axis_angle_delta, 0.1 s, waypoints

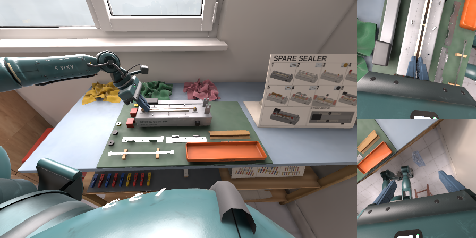R 337 -341 305, 0 1 -100, 0 -100 -1, 110. L 461 281 90, 15 -40 -90, -94 -34 0, 5. Base. Head 18 45. Camera 107 25 437, 67 22 -71, 31 -95 0

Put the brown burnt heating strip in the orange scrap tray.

right position: 0.0 0.1 0.0; rotation: -0.95 -0.17 -0.26 0.2
left position: 0.0 0.0 0.2; rotation: 0.62 -0.69 0.36 0.4; gripper: 0.0
base: 0.0 0.0 0.0
head: -0.8 -0.6
